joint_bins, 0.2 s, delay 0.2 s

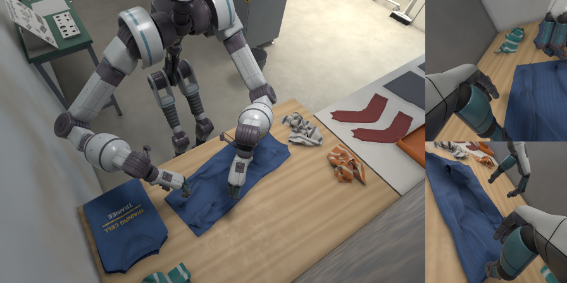R joints 22 56 0 118 72 -70 -21, 568 -366 911, 1 0 -100, 71 70 0, 53, tips 22 21 153, 29 94 155, 6 95 154. L joints 65 10 -47 98 35 -83 10, 706 -153 935, 0 1 -100, -70 72 1, 79, tips 21 5 154, 30 -93 154, 6 -97 154. Torso joints 491. Base. Camera 1043 -495 1971, -46 32 -83, 57 82 0

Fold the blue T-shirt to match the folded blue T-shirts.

131 129 125 121 143 123 101 111 129 128 128 128 128 128 128 128 128 135 118 124 112 135 133 112 149 128 123 128 128 128 128 128 128 128 128 128 128 128
